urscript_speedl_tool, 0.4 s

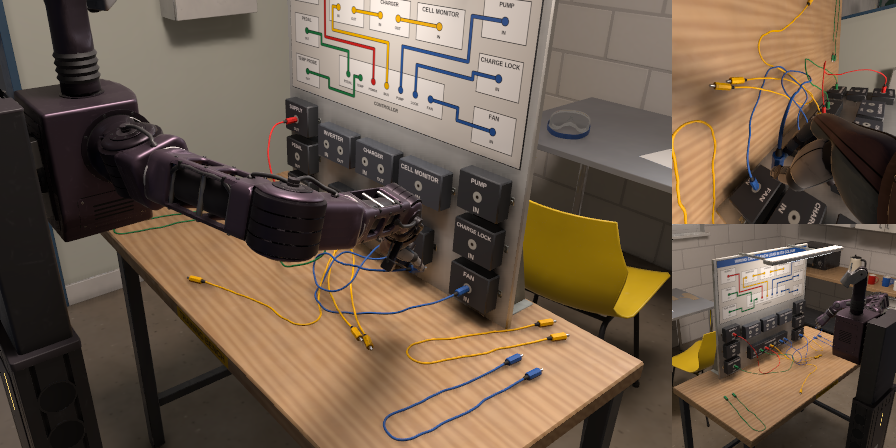R 145 591 1007, 65 73 21, -58 29 76, 0, tips 11 32 104, 13 53 106, 6 38 52, -8 36 47, -18 35 43. Base. Camera 1568, 0 45 89, 100 0 0

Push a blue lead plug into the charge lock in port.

speedl(in_tool([-0.136, 0.001, 0.115, -0.06, 0.01, 0.04]), a=5)
rq_move(254)
set_thumb([0.000, 0.000, 0.000])
set_index([0.000, 0.000, 0.000])
set_middle([0.000, 0.000, 0.000])
set_ring([0.000, 0.000, 0.000])
set_little([0.000, 0.000, 0.000])
set_base([0.000, 0.000, 0.000])
